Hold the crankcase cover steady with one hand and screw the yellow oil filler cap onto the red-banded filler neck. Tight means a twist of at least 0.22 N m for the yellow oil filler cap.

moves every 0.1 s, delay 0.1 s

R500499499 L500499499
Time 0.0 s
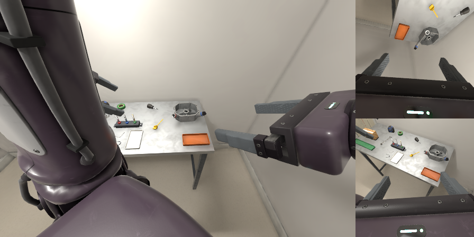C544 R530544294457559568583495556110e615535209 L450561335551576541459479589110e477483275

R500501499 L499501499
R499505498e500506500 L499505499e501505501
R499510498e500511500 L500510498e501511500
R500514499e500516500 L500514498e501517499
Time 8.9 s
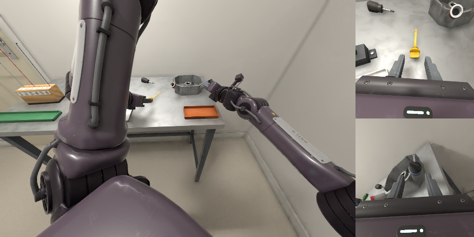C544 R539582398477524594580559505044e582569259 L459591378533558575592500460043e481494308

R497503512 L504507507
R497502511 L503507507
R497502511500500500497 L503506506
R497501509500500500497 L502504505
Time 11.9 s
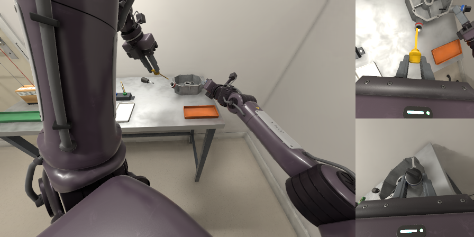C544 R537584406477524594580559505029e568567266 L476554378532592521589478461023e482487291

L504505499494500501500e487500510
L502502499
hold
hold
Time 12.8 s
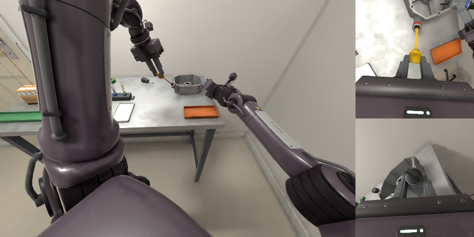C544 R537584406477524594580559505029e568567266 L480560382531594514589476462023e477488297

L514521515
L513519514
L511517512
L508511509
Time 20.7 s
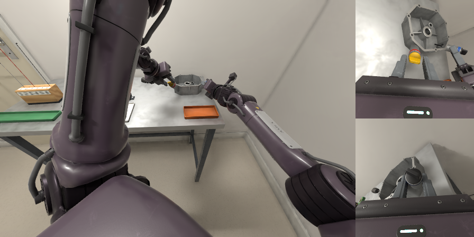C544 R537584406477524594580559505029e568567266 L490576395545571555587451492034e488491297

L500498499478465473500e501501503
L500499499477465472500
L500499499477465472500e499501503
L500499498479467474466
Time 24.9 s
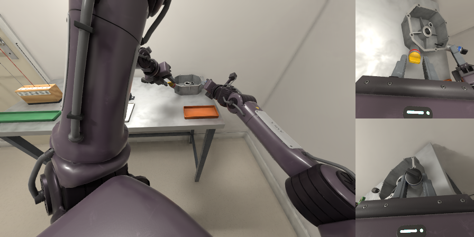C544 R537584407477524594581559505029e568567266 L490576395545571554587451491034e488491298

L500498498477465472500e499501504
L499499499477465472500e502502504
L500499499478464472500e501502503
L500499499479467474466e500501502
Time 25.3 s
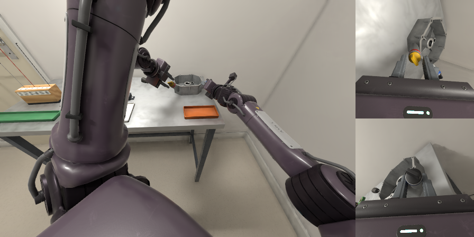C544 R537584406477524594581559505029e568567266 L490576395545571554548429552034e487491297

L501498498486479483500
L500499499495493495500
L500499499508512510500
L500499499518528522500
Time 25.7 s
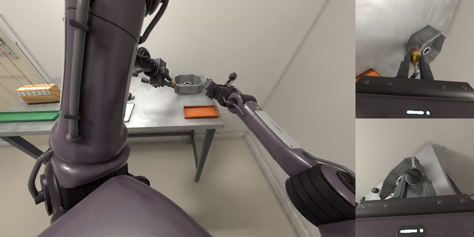C544 R537584406477524594581559505029e568566266 L490576395545571554509436576013e487491297

L500498499522534527500
L500498499523535528500
L500498499523536527500
L500499499523536527500
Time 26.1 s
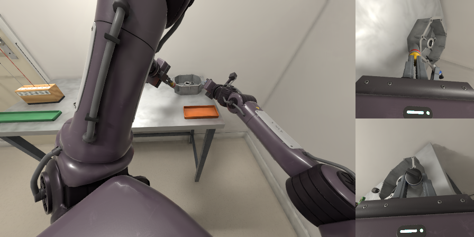C544 R537584406477524594581559505029e568567266 L490576395545571554563432537004e493494299

L500499498524535528500
L500499498523535528500e510509505
L500499499523535527500
L500499499523536527500
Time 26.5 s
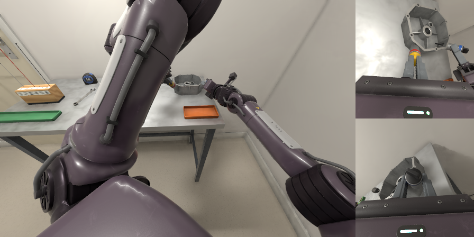C544 R537584406477524594581559505029e568566266 L490576394545571554589464474004e498498301

L500499499523535528500e501502503
L500499499524535528500
L500499499523536527500e502503503
L500499499523535527500e497499502
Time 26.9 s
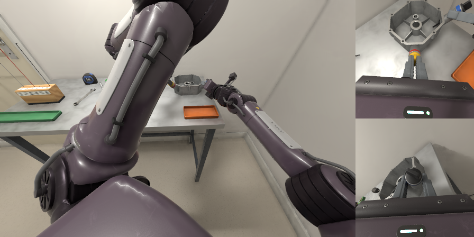C544 R537584406477524594581559505029e568567266 L490577395545571554565516425004e501500302

L500499499523535527500
L500499499522533526530e502503503
L500498499515522517500
hold
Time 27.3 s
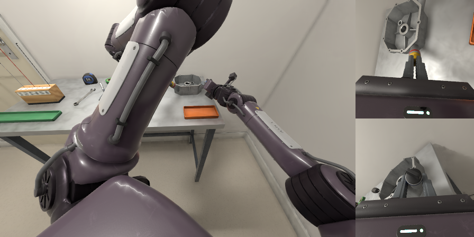C544 R537584406477524594581559505029e568567266 L490577395545571554505559419004e501501302

L500499499493488491500
L500499498482472478500e491493498
L500499498478465473500
L500499499477464472500
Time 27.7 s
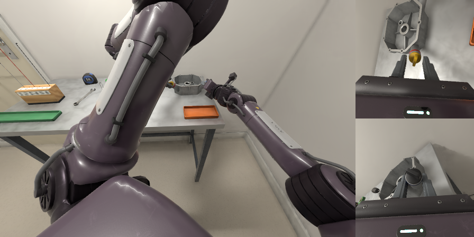C544 R537584406477524594581559505029e568567266 L490576395545571555522550417034e499499301

L500499499477465472500e487491498
L500499499477465473500
L500499498477465473500
L500499498478464473500
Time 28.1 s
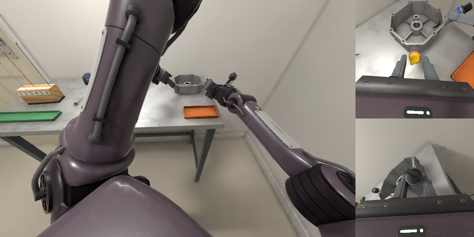C544 R537584406477524594581559505029e568567266 L490576395545571554576501435034e494495300

L500499499478464472500e485492497
L500499499477465472500
L500499499477465472500e495498501
L500499498478464473500
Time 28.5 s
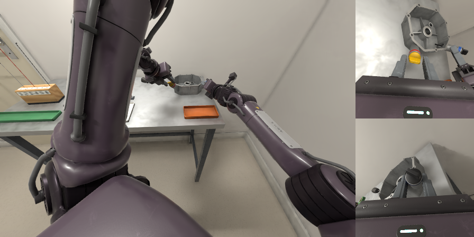C544 R537584406477524594581559505029e568566266 L490576395545571554587451491034e487491298

L501499498478465473500e503502502
L500498499477465472500
L500499499477465472500e500501503
L500498498479467474466e502502503
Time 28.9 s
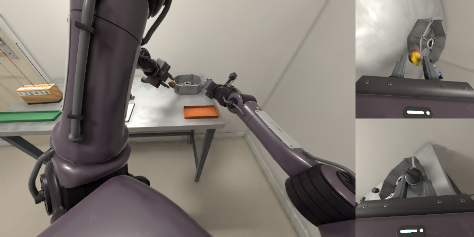C544 R537584406477524594581559505029e568566266 L490576395545571555548429552034e487491297

L500499498486478483500
L500499499494491493500
L500499499498497498500
hold
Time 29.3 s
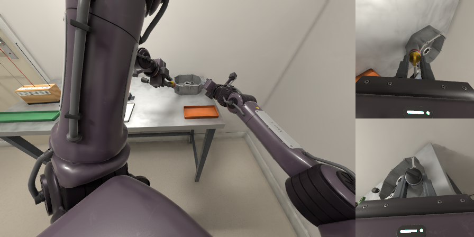C544 R537584406477524594581559505029e568566266 L490576395545571555507436577016e487491297

hold
hold
hold
hold
L500498499510515512500
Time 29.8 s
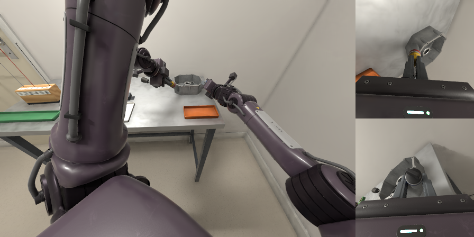C544 R537584406477524594581559505029e568566266 L490576395545571555506437577004e487491297

L500498499520530524500
L501498499523535528500
L501498499523535528500
L500499499523535528500
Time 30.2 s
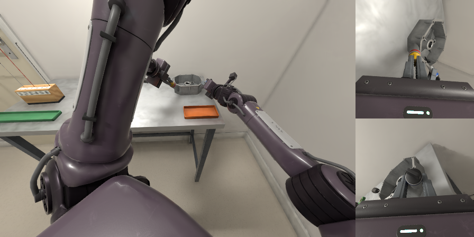C544 R537584406477524594580559505029e568567266 L490576395545571554557430544004e492493298

L500499499523535527500e511509507
L500499499523535528500
L500499499523535528500
L500499499524535528500
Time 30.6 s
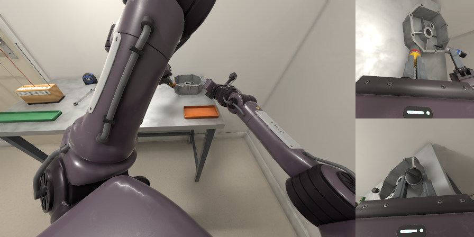C544 R537584406477524594581559505029e568567266 L490577395545571554589458481004e497497301

L500499499524535528500e509509506
L500499499523535527500e502503503
L500499499523535527500e499500502
L500499499524535527500e500502502
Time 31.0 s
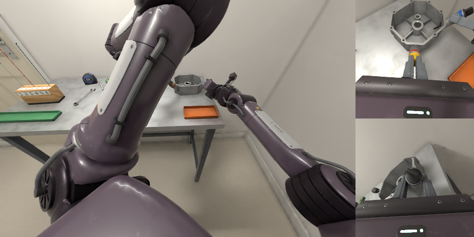C544 R537584406477524594581559505029e568567266 L490577395545571554570509429004e500500302

L500499499524535527500e498500501
L500499499524535527500
L499499499522533526530e502503504
L500498499515522517500
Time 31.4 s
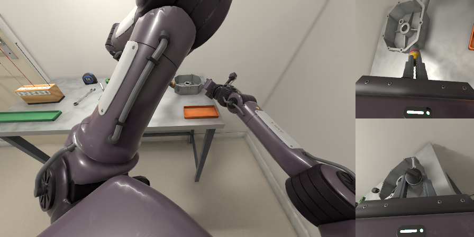C544 R537584406477524594581559505029e568567266 L490577395545571554512555418004e501501302

L499498499505507505500
L500499499493488490500
L500499499483472478500e490493498
L500499499478465473500
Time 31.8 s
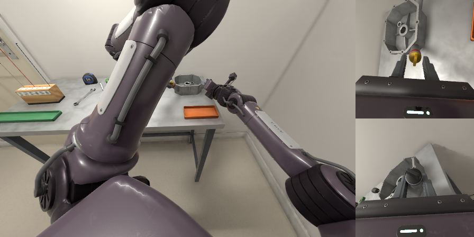C544 R537584406477524594581559505029e568567266 L490577395545571555514555418034e500500302

L500499498477465472500
L500499498477465472500
L500499499477464473500e487491497
L500499499477464473500
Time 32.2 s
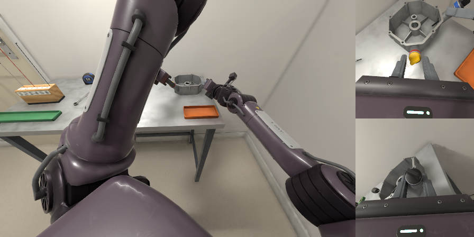C544 R537584406477524594581559505029e568567266 L490577395545571554572508431034e495496300

L500499498478465473500
L500499498478465473500
L500499499477465472500
L500499499477465472500e494498501
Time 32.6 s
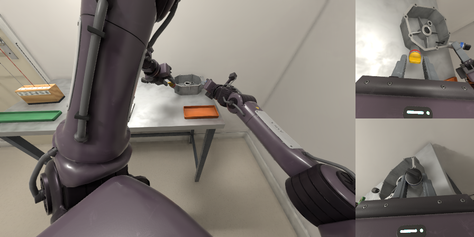C544 R537584406477524594581559505029e568567266 L490577395545571554589457483034e489492298

L500498499478464473500
L501499498478464473500e502501502
L500499498477465472500e501501503
L500499499477465472500e502503504
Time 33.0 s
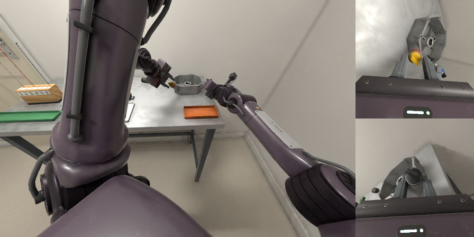C544 R537584407477524594581559505029e568567266 L490577395545571555555430546034e488491297

L500498499479467474466
L500499499486478483500
L500499498495493495500
L500499499508512510500
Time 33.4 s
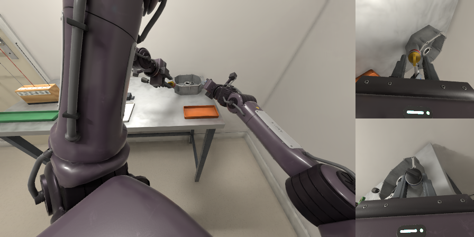C544 R537584407477524594581559505029e568566266 L490577395545571554508436576034e486491297

L500499499519528522500
L500499499522534527500
L500498499523535528500
L500498499523536527500
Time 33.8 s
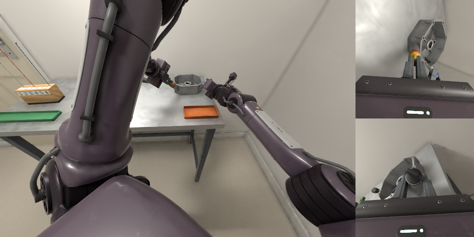C544 R537584406477524594581559505029e568566266 L490577395545571554557430544004e491493298

L500498499523536527500
L500499499523535528500
L500499499523535528500
L500498499523535527500e509509506
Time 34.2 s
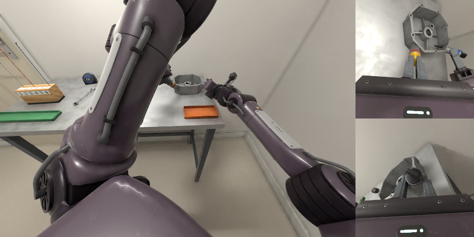C544 R537584406477524594581559505029e568566266 L490577395545571554589458481004e497498301

L500498499523535527500
L500499499523535528500e504504503
L500499499524536528500e499500502
L500499499524536528500
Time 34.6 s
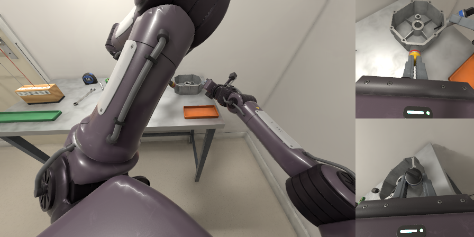C544 R537584406477524594581559505029e568567266 L491577395545571554570510429004e500500302

L500498499523535527500e500501502
L500498499523535527500e498499501
L500499499522533526530e500501502
L500498499515522517500
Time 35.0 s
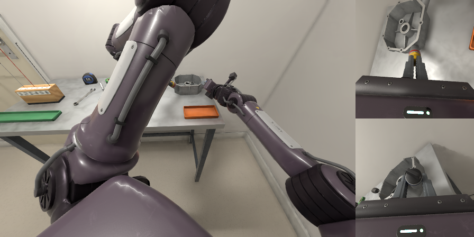C544 R537584406477524594581559505029e568566266 L491577395545571554512555418004e501501302

L500498499505507505500
L500498499492487491500
L500498498482472478500e491492497
L500499498479466473500
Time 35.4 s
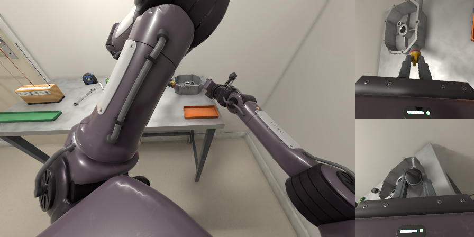C544 R537584406477524594581559505029e568566266 L491577395545571554506558419016e500500302

L499500498478464472500
L500500498477464473500e488492498
L501499499477465473500
L500498499478465472500
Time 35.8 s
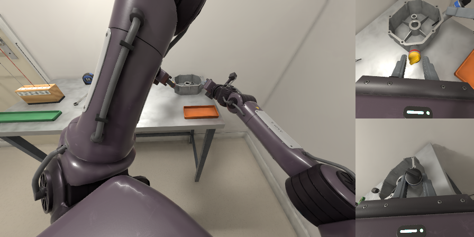C544 R537584406477524594581559505029e568567266 L490577395545571554572508431034e495496300

L500499499478464472500
L500499498477464473500
L500499498477465473500e484492498
L500499498477465472500e492497501
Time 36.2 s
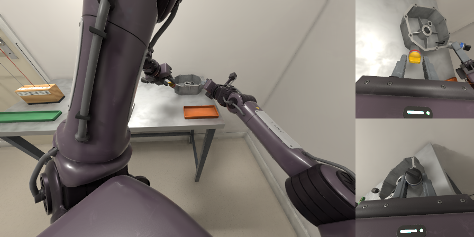C544 R537584407477524594581559505029e568566266 L491577395545571555589457484034e490492298

L500498499477465472500
L500499499478465473500e502502503
L500499499478464473500
L500499498477464473500e503503503
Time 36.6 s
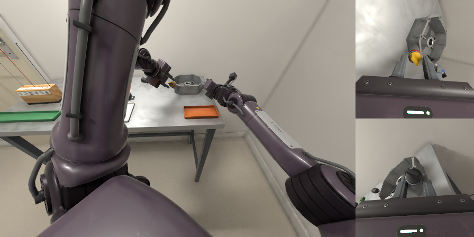C544 R537584406477524594581559505029e568567266 L490577395545571555555430545034e487491298

L500498498479467474466
L500499499486478483500
L500499499494490492500
hold
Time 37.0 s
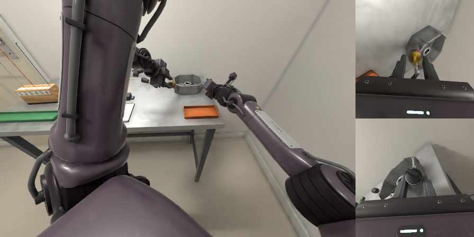C544 R537584407477524594581559505029e568566266 L490577395545571555508436577032e486491297

hold
hold
L500499499500500500500
hold
hold
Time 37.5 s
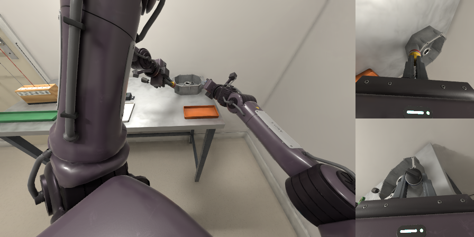C544 R537584407477524594581559505029e568566266 L491577395545571555506436577004e486490297

L500499499510516512500
L500499499520531525500
L500499499523536529500
L500499499523537529500
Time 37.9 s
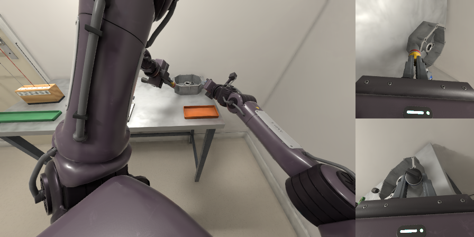C544 R537584406477524594581559505029e568566266 L491577395545571555543429556004e489492298

L500499499524537529500
L500499499524536529500
L500499499524536529500
L500499499524536529500
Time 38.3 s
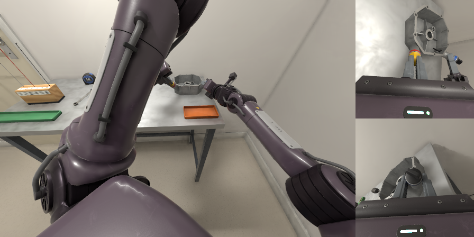C544 R537584406477524594581559505029e568566266 L491577395545571554586450494004e496497301

L500498499524536529500
L500498499524536529500e510509505
L500498499525536529500e503503502
L500499499525537529500e500501502
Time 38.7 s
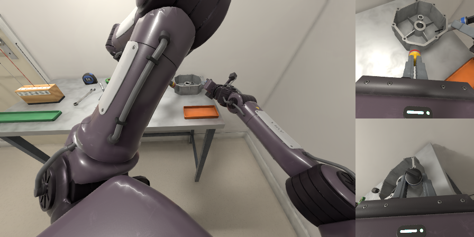C544 R537584406477524594580559505029e568567266 L491577395545571554576501436004e501501302

L500499499524537528500e501502502
L500498499523535527500e498500501
L500498499520529523500
L500498499515522517500
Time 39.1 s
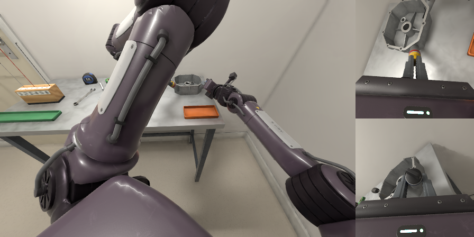C544 R537584406477524594581559505029e568566266 L491577395545571554523549416004e500500302

L500498499511516513500e502503503
L500498499510513510500e497497500
L500499499508511509500e494495499
L500499499507510508500
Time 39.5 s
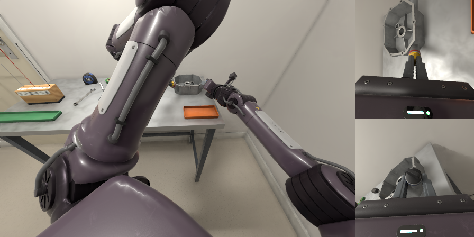C544 R537584406477524594580559505029e568567266 L491577395545571554493563423004e501501303

L500499498507510508500
L500498498507509508500
L500499499500500500500
L500499498497497497500
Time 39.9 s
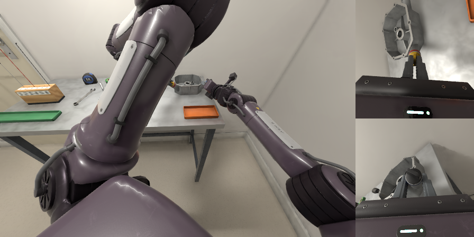C544 R537584406477524594580560505029e569567266 L491577395545571554480567429006e500500302

hold
L500499498
hold
hold
L500499498503504503500
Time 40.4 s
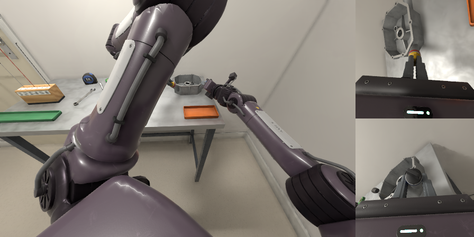C544 R537584406477524594581559505029e568567266 L491577395545571554484565426004e500500303

L500499499506509507500
L500499499507509507500
hold
hold
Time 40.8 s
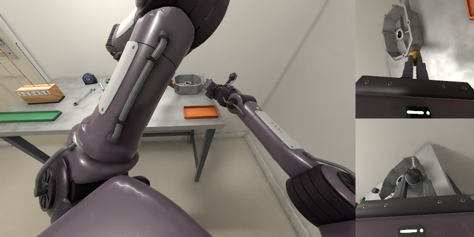C544 R537584406477524594580559504029e569567266 L490577395545571554476568431006e500501303

L500499498501503502530
hold
hold
hold
hold
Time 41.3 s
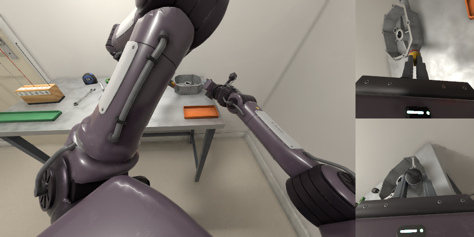C544 R537584406477524594580559504029e569567266 L490577396545571554476568431006e500501303

hold
hold
hold
R500499498500500500515
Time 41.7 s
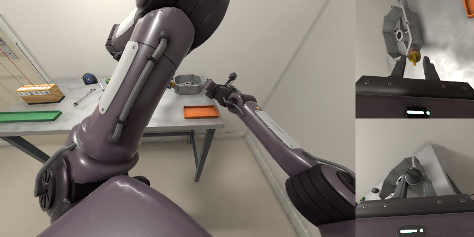C544 R537584406477524594581559504029e568567266 L490577395545571554473568432036e501501303

L498495496
L495490492500500500508e494492494
L490482487e485483486
L487475483500500500516e481480480
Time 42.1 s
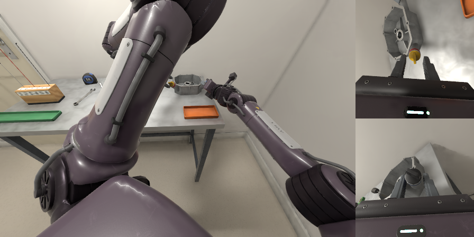C544 R537584406477524594581559504043e568567266 L489575393545571554473568432037e499499301

L485470481e486484479
L485468481500500500505e492488481
R502497493 L488471483e494491484
R503496486 L490475486500500500503
